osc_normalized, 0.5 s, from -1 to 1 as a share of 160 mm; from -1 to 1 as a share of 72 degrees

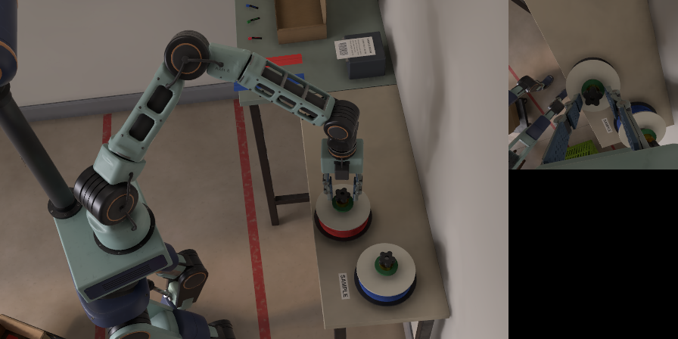R 548 -128 941, 0 0 -100, 87 -50 0, 50. Camera 122 -928 2346, 15 56 -81, 90 -41 -12

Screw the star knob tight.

[0.000, 0.000, 0.000, 0.000, 0.000, 0.000, 0.98]
